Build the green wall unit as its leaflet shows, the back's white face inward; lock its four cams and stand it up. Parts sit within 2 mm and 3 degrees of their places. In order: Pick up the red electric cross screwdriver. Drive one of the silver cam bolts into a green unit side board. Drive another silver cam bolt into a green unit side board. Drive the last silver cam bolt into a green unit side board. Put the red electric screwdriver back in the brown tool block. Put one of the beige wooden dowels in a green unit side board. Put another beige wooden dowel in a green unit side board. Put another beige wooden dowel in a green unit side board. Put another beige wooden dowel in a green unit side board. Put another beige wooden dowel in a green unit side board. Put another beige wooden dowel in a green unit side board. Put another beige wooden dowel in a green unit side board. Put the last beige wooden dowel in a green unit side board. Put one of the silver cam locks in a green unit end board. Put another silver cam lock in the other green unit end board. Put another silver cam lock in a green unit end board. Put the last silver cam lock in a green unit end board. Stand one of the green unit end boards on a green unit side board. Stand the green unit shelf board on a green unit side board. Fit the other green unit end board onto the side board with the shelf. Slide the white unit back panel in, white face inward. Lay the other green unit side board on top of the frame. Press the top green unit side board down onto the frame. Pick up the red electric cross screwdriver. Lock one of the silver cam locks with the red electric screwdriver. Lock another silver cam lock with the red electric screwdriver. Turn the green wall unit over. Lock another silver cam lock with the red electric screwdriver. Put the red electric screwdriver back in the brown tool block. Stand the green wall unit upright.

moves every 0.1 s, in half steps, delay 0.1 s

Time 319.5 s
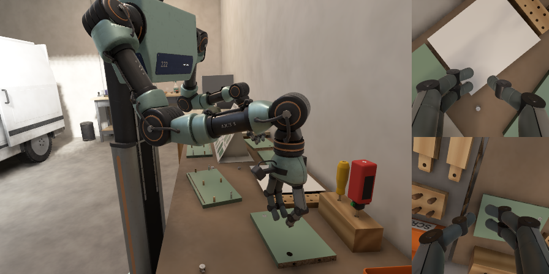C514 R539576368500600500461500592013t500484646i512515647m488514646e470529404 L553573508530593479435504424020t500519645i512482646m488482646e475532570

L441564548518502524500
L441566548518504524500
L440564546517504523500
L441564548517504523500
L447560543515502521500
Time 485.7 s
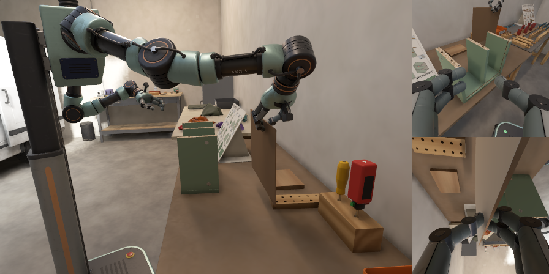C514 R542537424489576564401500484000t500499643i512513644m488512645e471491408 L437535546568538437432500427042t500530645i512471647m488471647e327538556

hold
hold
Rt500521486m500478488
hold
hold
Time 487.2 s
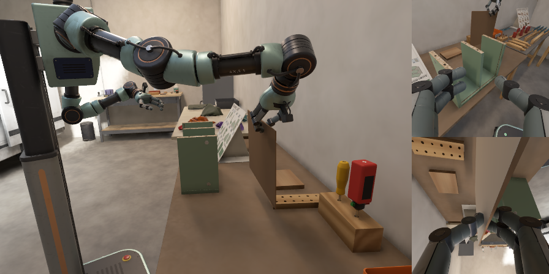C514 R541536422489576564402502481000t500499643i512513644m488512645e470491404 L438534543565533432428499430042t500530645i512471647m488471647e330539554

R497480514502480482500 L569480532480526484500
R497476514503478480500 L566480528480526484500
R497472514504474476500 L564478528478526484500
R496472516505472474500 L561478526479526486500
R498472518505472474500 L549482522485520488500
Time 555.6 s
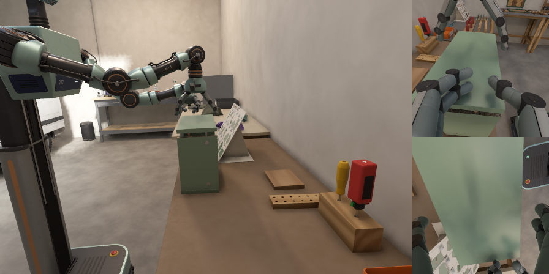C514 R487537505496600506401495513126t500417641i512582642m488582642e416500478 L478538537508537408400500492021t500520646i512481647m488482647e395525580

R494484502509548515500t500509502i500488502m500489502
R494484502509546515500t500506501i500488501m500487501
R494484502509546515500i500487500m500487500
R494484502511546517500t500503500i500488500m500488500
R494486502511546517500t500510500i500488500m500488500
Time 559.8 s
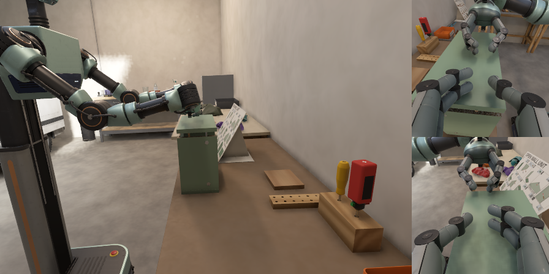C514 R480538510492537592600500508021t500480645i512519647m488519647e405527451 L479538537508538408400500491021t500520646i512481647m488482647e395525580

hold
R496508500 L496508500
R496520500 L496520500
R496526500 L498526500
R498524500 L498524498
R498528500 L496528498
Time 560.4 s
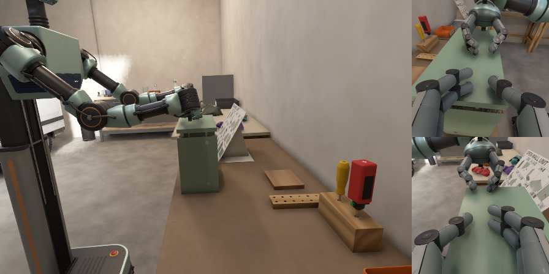C514 R479542511493537593600499508021t500480645i512519647m488518647e404528451 L479542537508537408400501491021t500520646i512481647m488483646e395526580

R498536498 L496536498
R498544498 L500544498m500499501
R500552498 L500550498m500500501
R502558498 L500556498
R502562496 L500560498
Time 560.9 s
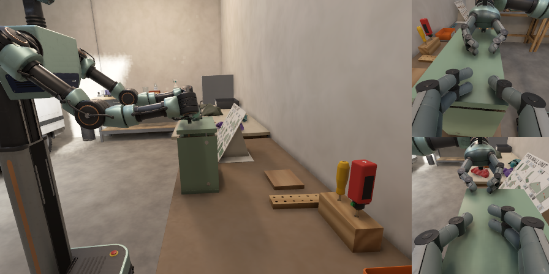C514 R479543511494535593600495508021t500480645i512519647m488519646e405527451 L478544537510536407400505491022t500520646i512481647m488481645e395525580

R502562496 L502560498m500500502
Rm500499502 Lm500500503
hold
hold
R504562496m500498502 L502560498
R504564496 L502562496m500500504
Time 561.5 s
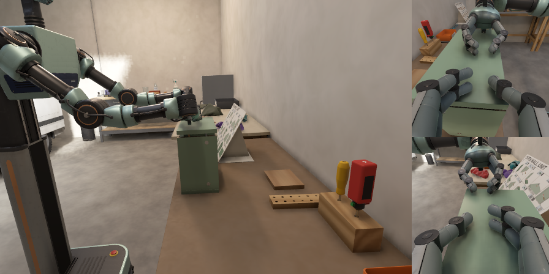C514 R479544511495534594599493508022t500480645i512519647m488520646e405527451 L478545537511535407401507491022t500520646i512481647m488481645e396524580

R504566496 L502564496
R504568496m500498503 L502566496
R504568496
hold
hold
R502546498 L502544494
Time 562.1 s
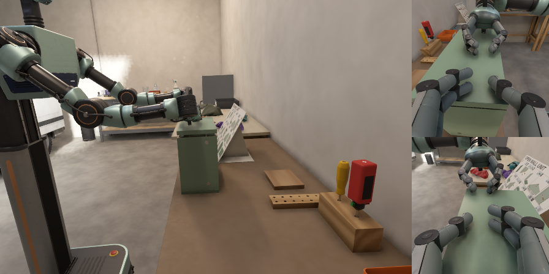C514 R479544511495534594599492508021t500480645i512519647m488519647e405526451 L478545537511535407401508491022t500520646i512481647m488481646e396524580

R502522496 L502522494m500499504
R504500498 L504498494
R501478490 L501478486
R499472460m500501500 L497470456
R494474428m500501499 L494472426m500499499
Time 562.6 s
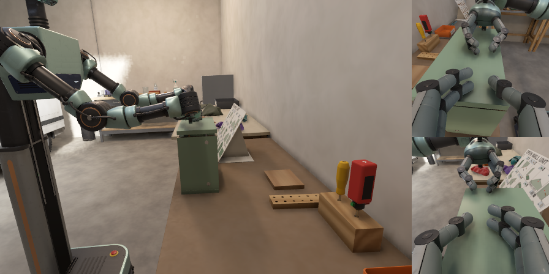C514 R480543510493537593600499508020t500480645i512519647m488517648e404528451 L479544537509537408400501491021t500520646i512481647m488482649e395526579

R492486402m500501498 L493484404m500500497
R498494392 L498494394
R503500389 L504500391m500500498
R504502393 L506502395
R501502408 L503502408
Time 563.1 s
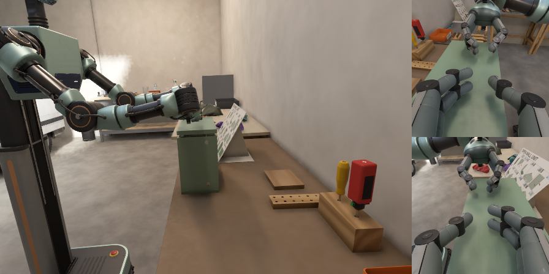C514 R480540486493537592600500508021t500480645i512519647m488518647e405525436 L479540512508538408400500492022t500520646i512481647m488481647e395527564

R498504428 L498504426
R497514460 L497514458
R497526488 L497524486
R498532502 L496530500
R498532504 L498532504
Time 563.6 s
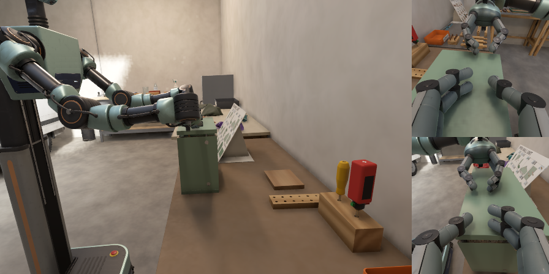C514 R480543469492537593600500508021t500480645i512519647m488518647e406522428 L480543496508538408400500492022t500520646i512481647m488482647e395525555

R494542502m500502501 L498540504
R496554504 L498552506
R498564504m500501502 L500562506
R500568506m500501503 L503570508
R500566506 L503568510
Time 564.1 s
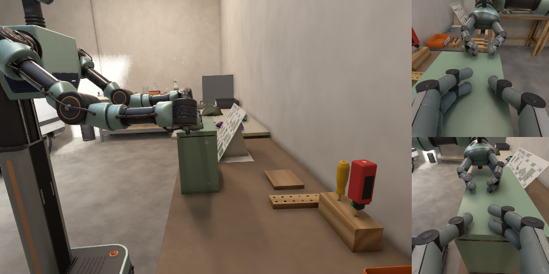C514 R480545469495535593600494508021t500480645i512519647m488519644e407520428 L479545495510535407400505492022t500520646i512481647m488480646e396524555

Rm500501504 Lm500502501
R500564506
Rm500501505 Lm500504501
hold
L505566510m500504502
Rm500502505
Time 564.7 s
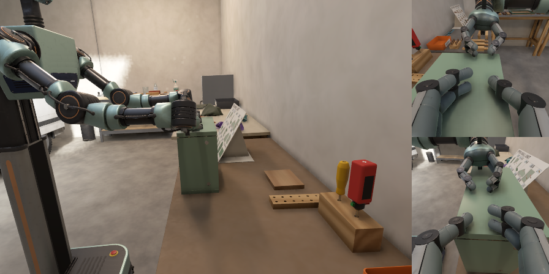C514 R480545469496535594599492508021t500480645i512519647m488518645e408519428 L479545495510533406401507492023t500520646i512481647m488480646e396524555

L505570510m500504502
R501562510 L505574510
hold
R501562512493500517500m500503504
hold
Lm500502501
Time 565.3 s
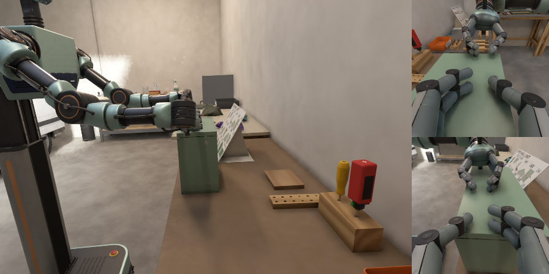C514 R480545469496535594599492507021t500480645i512519647m488518646e408520428 L479545495511533406401508492021t500520646i512481647m488482647e397523556

L501574508
Rm500504504
R501558512 L501572508
R501540512 L501554508m500502501
R501518512 L503532508
R501498518m500504504 L503510510
R500480530m500505503 L499490516
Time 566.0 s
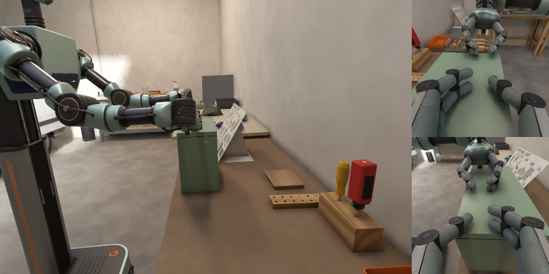C514 R480545469495536593600495507021t500480645i512519647m488518647e406521428 L479545495510535407401505492021t500520646i512481647m488482647e396525555

R495478563 L495484542
R489482589m500500498 L489482569m500499500
R484490606m500497497 L485486589m500498499
R488496607m500497497 L487492599
R492500607 L492498603
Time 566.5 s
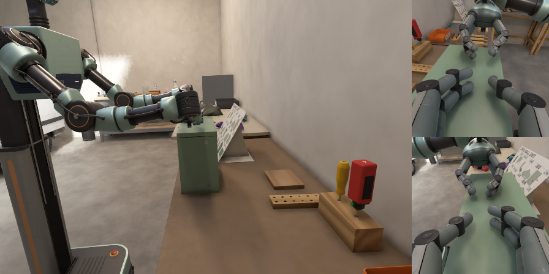C514 R480542486493537592600500508022t500480645i512519647m488521648e405526436 L479542508508538408400500491021t500520646i512481647m488483647e395527562

R496502603 L496500603
R494506583 L495502595
R494512557 L494502583
R494520529 L492512553
R496528506 L494522523
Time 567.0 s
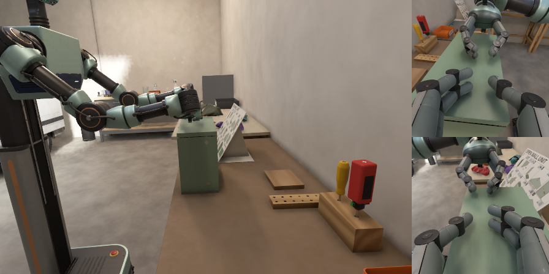C514 R480543510493537592600500508021t500480645i512519647m488519647e404528451 L479542534508537408400500491022t500520646i512481647m488482647e395526578

R498532498 L496528504
R496542496 L500530498
R498552496 L500544500
R500560496 L502554500
R502562494 L502562500
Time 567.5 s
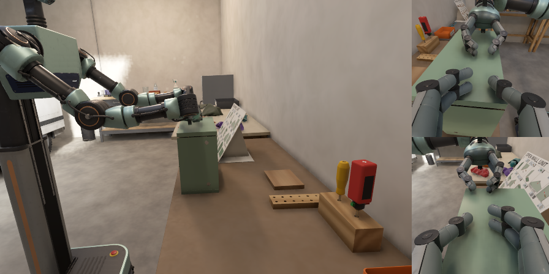C514 R479545511494535594600495508022t500480645i512519647m488519646e405527452 L478545537509536407400504491022t500520646i512481647m488481646e395525580

R502560494 L502568498
L502568500m500500502
Rm500497502 Lm500501503
hold
Rm500496502
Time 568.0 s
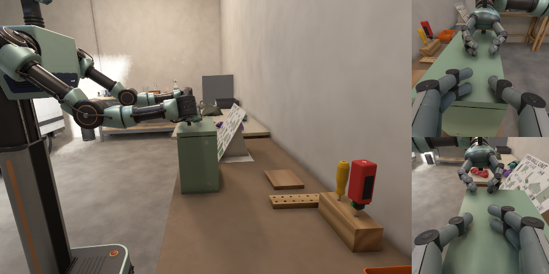C514 R479545511495534594599493508022t500480645i512519647m488521646e405527452 L478545537511534407401507491022t500520646i512481647m488481645e396524580

L502566498
Rm500496501 Lm500500504
hold
R504560496m500496501 L500568498m500499504
R504564496
R504568496m500495501 L502570496
R504570496 Lm500498503
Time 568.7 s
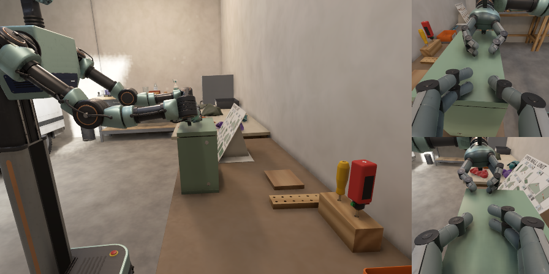C514 R479545511495534594599492508022t500480645i512519647m488520647e405527451 L478545537511534407401508491021t500520646i512481647m488482646e396524580

hold
hold
Lm500498504
R502570496 L502568496m500497504
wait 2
R502548496m500495500 L502546494
R502524494 L502524494
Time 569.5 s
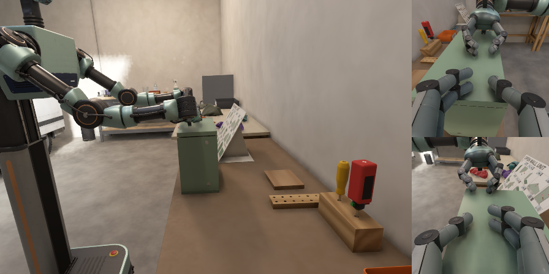C514 R479545511496534594599492507022t500480645i512519647m488520647e405527451 L478545538511534407401508491022t500520646i512481647m488482647e396524580

R503502490 L503502488m500497502
R502484480 L502486478
R500482444 L500482444
R495484412m500500499 L497482410m500497500
R492492392m500503500 L494490392m500501498
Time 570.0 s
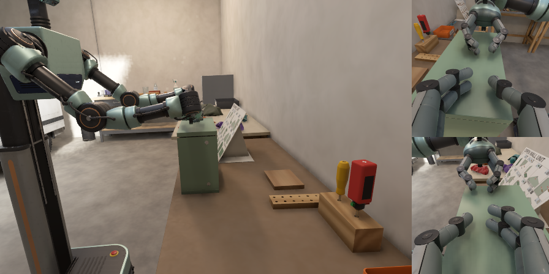C514 R481543504493537592600500508019t500480645i512519647m488515647e404528448 L480543530508537408400500491023t500520646i512481647m488479649e395527577

R497496388 L495496390m500502498
R502500392m500503500 L502502394m500502498
R504502397 L504502397
R502506420 L502506418
R500512444 L500510442
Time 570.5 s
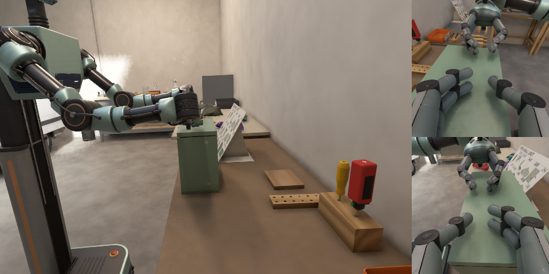C514 R481542475493537593600500508021t500480645i512519647m488518646e405524431 L480543502508538408400500492022t500520646i512481647m488481647e395526560

R496520474 L498520472
R495526492 L497526492
R496534502 L496532502
R496546502 L496544504
R498556500 L498554502
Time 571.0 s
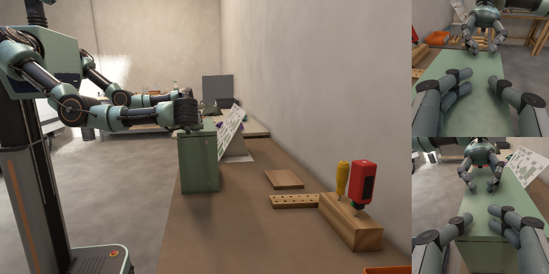C514 R480545470494536593600497508021t500480645i512519647m488519645e406521428 L479545496509536407400503492022t500520646i512481647m488480646e396525555

R500564502m500500502 L500562504
R500564502 L502564506
Lm500503501
Rm500499503
Lm500504502
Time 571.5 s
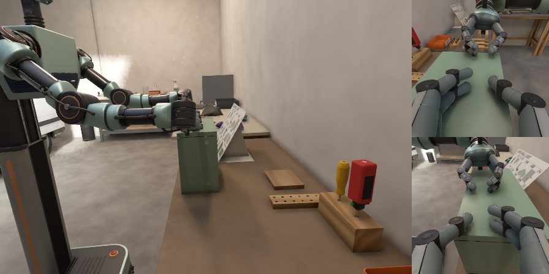C514 R480545470495535594599492508022t500480645i512519647m488520645e407520428 L479545496510534406401507491023t500520646i512481647m488479646e396524556

Rm500498504
Lm500504502
L502562504
R500564504 L502564504
L502568504
R500566504m500500503 L502570504
L502572504
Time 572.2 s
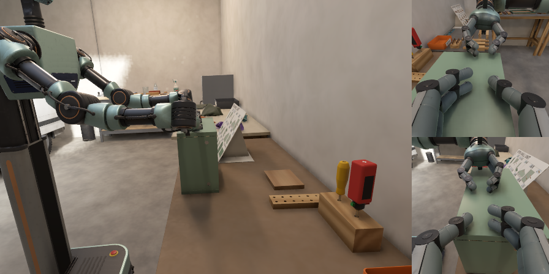C514 R480545469496535594599492507021t500480645i512519647m488519646e407520428 L479545496511534406401507491022t500520646i512481647m488481646e397524556

L502574504m500503501
hold
hold
R500544506m500500503 L502550504
R500522506 L500528504m500503502
R503502512 L501504508
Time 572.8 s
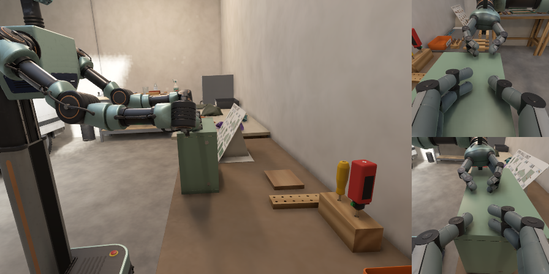C514 R480545469496535594599493507022t500480645i512519647m488519647e407520428 L479545496511534407401507491022t500520646i512481647m488481647e397524556

R500484522 L499486518m500503501
R492482555 L494484551
R489484585m500501499 L489484585m500500499
R484492604m500500498 L484492606m500498499
R488496605 L486496611m500497499
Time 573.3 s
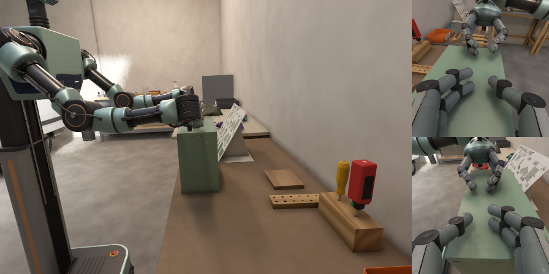C514 R481543479493537593600500508021t500480645i512519647m488518649e405525432 L480543505508538408400500491020t500520646i512481647m488484648e395527560

R492502605m500501498 L492502611
R496502601 L496502605
R496504585 L494506583
R495506567 L493510561
R495516537 L494520531
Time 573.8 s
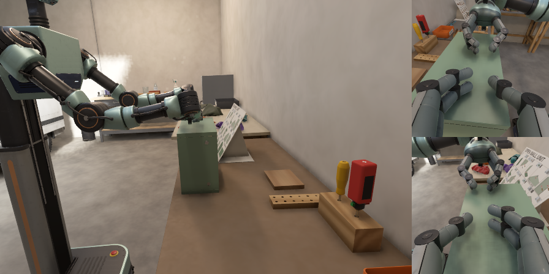C514 R480543506493537592600500508021t500480645i512519647m488519646e404528448 L479543533508538408400500491022t500520646i512481647m488481647e395526577

R495524512 L497528508
R496530498 L496534498
R498538498m500500501 L496546500
R500548498m500499501 L498558500
R502556498m500498501 L500566500
